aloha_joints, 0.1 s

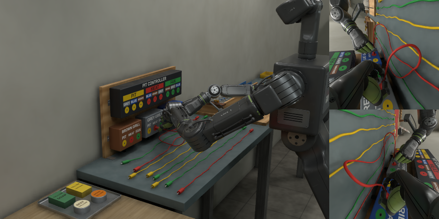R joints 51 41 -56 78 86 -35 -92, 636 -187 60, 74 0 -67, 0 100 0, 0, tips 19 37 105, 21 53 107, 6 43 69, -10 40 61, -21 40 56. L joints 53 18 -60 75 52 -38 -60, 638 -3 60, 74 0 -68, 0 100 0, 0, tips 20 -37 105, 21 -54 107, 7 -44 70, -10 -40 62, -21 -39 56. Torso joints 468. Base. Camera -276 1438 653, 50 -82 -28, -85 -53 0
[0.927, 0.314, -1.047, 1.308, 0.899, -0.655, -1.055, 0.00, 0.020, -0.037, 0.105, 0.021, -0.054, 0.107, 0.007, -0.044, 0.070, -0.010, -0.040, 0.062, -0.021, -0.039, 0.056, 0.883, 0.719, -0.982, 1.365, 1.505, -0.619, -1.599, 0.00, 0.019, 0.037, 0.105, 0.021, 0.053, 0.107, 0.006, 0.043, 0.069, -0.010, 0.040, 0.061, -0.021, 0.040, 0.056, 0.468, 0.000, 0.000, 0.000]

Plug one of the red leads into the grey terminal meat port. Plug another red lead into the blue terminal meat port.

[0.950, 0.295, -1.049, 1.243, 0.945, -0.635, -1.107, 0.00, 0.019, -0.044, 0.103, 0.021, -0.047, 0.104, 0.007, -0.044, 0.067, -0.010, -0.040, 0.059, -0.021, -0.039, 0.054, 0.901, 0.687, -0.972, 1.303, 1.529, -0.629, -1.647, 0.00, 0.019, 0.043, 0.103, 0.020, 0.047, 0.104, 0.006, 0.043, 0.066, -0.010, 0.040, 0.060, -0.021, 0.040, 0.054, 0.468, 0.000, 0.000, 0.000]
